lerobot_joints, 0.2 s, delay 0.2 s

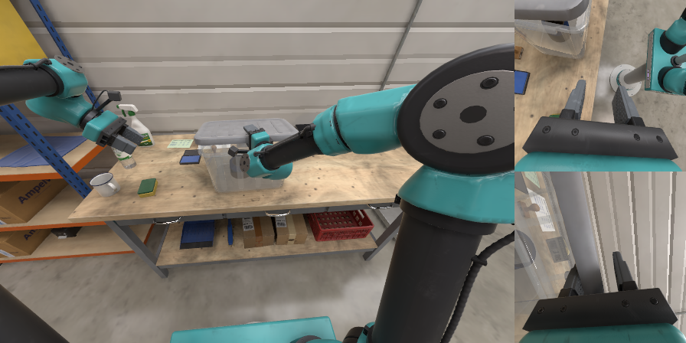R joints -30 23 121 11 -52 64, 627 -21 1204, 93 37 8, -8 -1 100, 40. L joints 7 15 79 25 89 83, 543 340 1231, 1 -71 -71, -100 -1 0, 45. Camera 54 -6 1510, 76 -6 -65, -8 -100 0
{"right_j1.pos": -30.4, "right_j2.pos": 23.2, "right_j3.pos": 121.0, "right_j4.pos": 10.7, "right_j5.pos": -51.5, "right_j6.pos": 63.9, "right_grip.pos": 42, "left_j1.pos": 6.7, "left_j2.pos": 15.3, "left_j3.pos": 79.0, "left_j4.pos": 24.7, "left_j5.pos": 88.5, "left_j6.pos": 82.7, "left_grip.pos": 48}

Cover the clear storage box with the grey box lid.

{"right_j1.pos": -30.8, "right_j2.pos": 20.9, "right_j3.pos": 116.1, "right_j4.pos": 22.6, "right_j5.pos": -32.8, "right_j6.pos": 58.1, "right_grip.pos": 42, "left_j1.pos": 6.7, "left_j2.pos": 15.3, "left_j3.pos": 79.0, "left_j4.pos": 24.7, "left_j5.pos": 88.5, "left_j6.pos": 82.7, "left_grip.pos": 48}
